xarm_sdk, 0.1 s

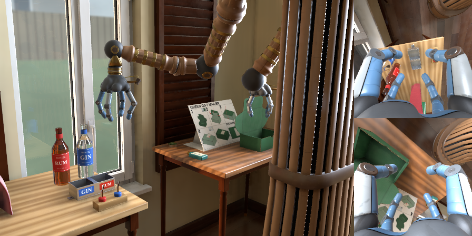R 498 -404 248, 0 0 -100, 6 100 0, 109, tips 0 -68 179, 61 0 179, 0 61 179, -61 0 179. L 555 489 328, 0 0 -100, -77 -64 0, 90, tips 0 58 179, 51 0 179, 0 -51 179, -51 0 179. Base. Camera -760 1129 623, 79 -58 -21, -59 -80 1
right.set_servo_cartesian([498.1, -404.3, 248.4, 180.0, 0.0, 176.8])
right.set_gripper_position(473)
right.move_thumb(0.0, -67.6, 178.8)
right.move_index(60.7, 0.0, 178.8)
right.move_middle(0.0, 60.7, 178.8)
right.move_ring(-60.7, 0.0, 178.8)
left.set_servo_cartesian([555.4, 488.6, 328.5, -179.9, -0.1, -50.3])
left.set_gripper_position(390)
left.move_thumb(0.0, 57.9, 179.2)
left.move_index(51.4, 0.0, 179.1)
left.move_middle(0.0, -51.4, 179.1)
left.move_ring(-51.4, 0.0, 179.1)
base.move(0.0, 0.0, 0.0)

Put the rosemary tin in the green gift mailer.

right.set_servo_cartesian([498.1, -404.3, 248.3, 179.9, 0.0, 176.9])
right.set_gripper_position(436)
right.move_thumb(0.0, -60.6, 177.8)
right.move_index(54.7, 0.0, 177.8)
right.move_middle(0.0, 54.7, 177.8)
right.move_ring(-54.7, 0.0, 177.8)
left.set_servo_cartesian([556.0, 488.5, 328.9, -180.0, -0.1, -50.1])
left.set_gripper_position(352)
left.move_thumb(0.0, 55.9, 178.2)
left.move_index(47.4, 0.0, 178.1)
left.move_middle(0.0, -47.4, 178.1)
left.move_ring(-47.4, 0.0, 178.1)
